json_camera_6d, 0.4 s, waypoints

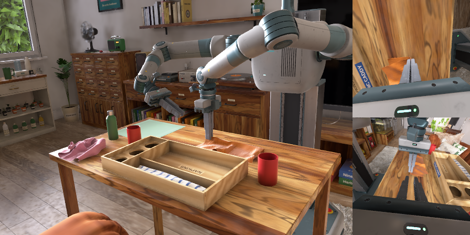R 16 -17 1314, 71 57 -42, -64 26 -72, 18. L 139 79 1243, 6 96 28, 64 -25 73, 2. Base. Camera 460, -6 -96 -28
{"right": {"position": [0.016, -0.017, 1.314], "rotation": [0.299, -0.781, -0.548, -0.642, 0.260, -0.721], "gripper": 0.018}, "left": {"position": [0.139, 0.079, 1.243], "rotation": [-0.766, -0.133, 0.629, 0.640, -0.251, 0.726], "gripper": 0.002}, "base": [0.000, 0.000, 0.000]}

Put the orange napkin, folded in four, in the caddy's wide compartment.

{"right": {"position": [0.019, -0.017, 1.312], "rotation": [0.299, -0.781, -0.548, -0.642, 0.260, -0.722], "gripper": 0.060}, "left": {"position": [0.138, 0.063, 1.236], "rotation": [-0.764, -0.137, 0.630, 0.642, -0.254, 0.723], "gripper": 0.000}, "base": [0.000, 0.000, 0.000]}
